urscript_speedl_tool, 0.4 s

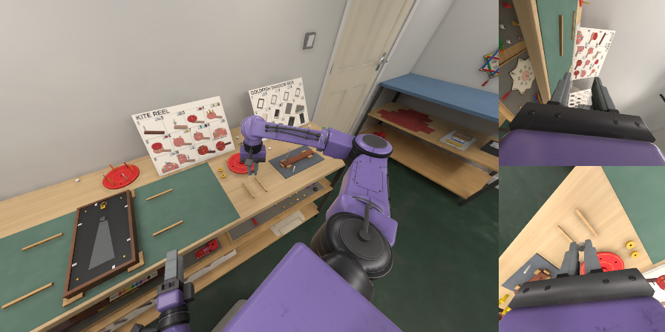R 13 509 477, 0 100 0, -100 0 -2, 15. L -217 535 151, -31 8 95, -3 -100 8, 40. Base. Head -43 45. Camera 625, 0 71 71, 100 0 0

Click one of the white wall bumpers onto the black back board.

speedl(in_tool([0.114, 0.255, -0.007, 0.00, 0.00, -0.62]), a=5) # right
rq_move(255) # right
speedl(in_tool([0.000, 0.000, 0.000, 0.00, 0.00, 0.00]), a=5) # left
rq_move(146) # left
set_base([0.000, 0.000, 0.000])
set_head([0.00, 0.00])
